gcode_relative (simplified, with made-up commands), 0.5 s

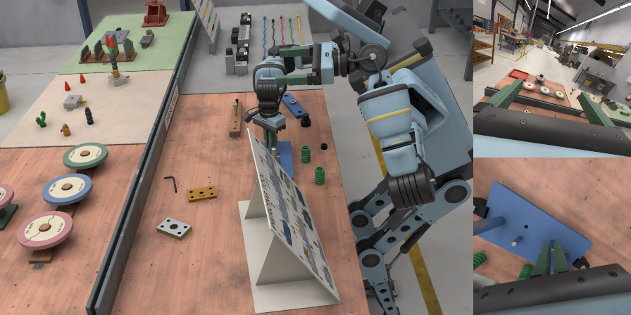R 453 45 69, 0 0 -100, 71 -70 0, 8. L 410 410 513, 99 -11 -7, -10 -98 16, 110. Base. Camera 432 1586 1013, 8 -84 -54, -100 -5 -7

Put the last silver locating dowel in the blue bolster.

T1 G91 G1 X0.0 Y-0.6 Z-7.7 A0.0 B0.0 C0.0 S0.0
